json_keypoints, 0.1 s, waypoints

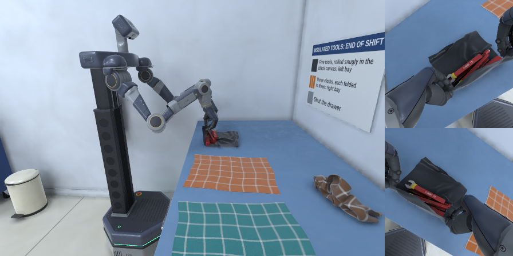R 522 -89 931, -42 16 -90, 91 5 -41, 0, tips 14 47 121, 22 56 126, 3 54 124, -13 51 122, -27 53 109. L 519 99 927, -41 -15 -90, -91 5 41, 0, tips 14 -45 122, 21 -57 125, 4 -53 125, -13 -50 121, -27 -52 109. Base. Camera 587 -1226 1282, -12 95 -30, 99 12 -4
{"right": {"points": [572.1, -107.4, 1038.1, 513.1, -89.1, 934.7, 531.3, -88.0, 926.4], "thumb": [14.2, 47.0, 120.9], "index": [22.2, 56.4, 125.5], "middle": [3.5, 54.2, 123.7], "ring": [-12.7, 50.9, 121.9], "little": [-27.0, 53.2, 109.4]}, "left": {"points": [568.6, 117.1, 1034.8, 509.7, 99.2, 931.2, 527.9, 98.2, 923.0], "thumb": [14.4, -45.4, 122.2], "index": [20.8, -56.7, 125.5], "middle": [3.7, -53.4, 124.7], "ring": [-12.6, -50.4, 121.4], "little": [-27.4, -52.4, 108.9]}, "base": [0.0, 0.0, 0.000]}

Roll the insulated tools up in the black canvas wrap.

{"right": {"points": [579.5, -107.1, 1038.3, 522.0, -89.2, 934.0, 540.3, -88.2, 926.0], "thumb": [16.8, 57.0, 116.5], "index": [20.6, 46.4, 121.3], "middle": [3.9, 52.9, 123.5], "ring": [-12.7, 50.8, 121.9], "little": [-27.1, 53.1, 109.4]}, "left": {"points": [579.3, 117.0, 1032.8, 517.7, 98.9, 931.0, 535.6, 97.8, 922.3], "thumb": [16.7, -58.3, 116.3], "index": [20.1, -45.7, 121.4], "middle": [4.1, -50.3, 123.1], "ring": [-12.6, -50.3, 121.4], "little": [-27.5, -52.9, 108.9]}, "base": [0.4, 0.0, 0.000]}
